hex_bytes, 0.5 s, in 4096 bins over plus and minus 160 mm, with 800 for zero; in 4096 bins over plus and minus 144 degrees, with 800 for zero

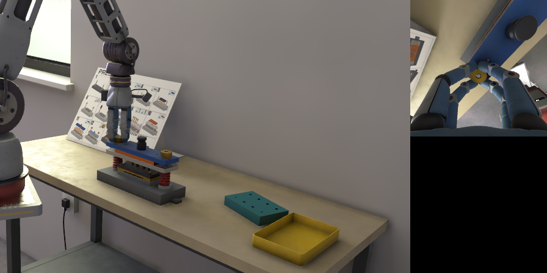R -223 376 1386, 1 100 0, -1 0 -100, 0, tips 19 -10 145, 18 6 145, -18 11 146, -18 -9 146. Camera 1308, 2 25 97, 100 -8 0

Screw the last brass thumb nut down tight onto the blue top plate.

8017F780D80780956AD687F977580E80089980580088680B80077A801
